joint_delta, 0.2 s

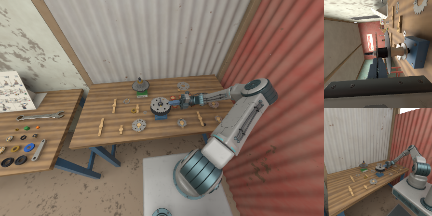R joints 56 68 41 105 -140 -73 125, 491 27 128, -4 100 1, 0 1 -100, 2. Torso joints 567. Base. Head -7 52. Camera -2 142 731, 61 -7 -79, -12 -99 0

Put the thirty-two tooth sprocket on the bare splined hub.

R498502497495499496504498 B500500500
